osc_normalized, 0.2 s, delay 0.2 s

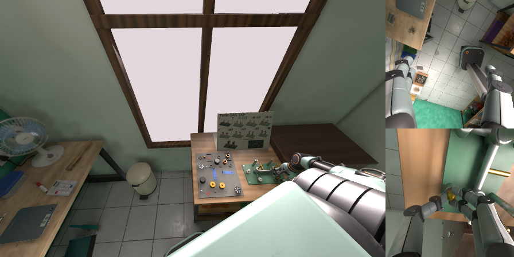R 197 -681 54, 5 -1 -100, 99 -15 6, 3, tips 0 -12 144, 12 11 146, -12 5 145. L 388 451 522, 1 -1 -100, 0 -100 1, 126, tips 0 75 145, 12 -74 147, -12 -74 147. Base. Head -26 46. Camera 124 -37 862, 63 -30 -72, -43 -90 0

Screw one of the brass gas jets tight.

[-0.001, 0.007, 0.005, -0.008, -0.007, -0.594, 1.00, 0.000, 0.000, 0.000, 0.000, 0.000, 0.000, 0.000, 0.000, 0.000, -0.002, 0.001, -0.001, 0.000, 0.000, 0.000, -1.00, 0.000, 0.000, 0.000, 0.000, 0.000, 0.000, 0.000, 0.000, 0.000, 0.000, 0.000, 0.000, 0.000, 0.000]
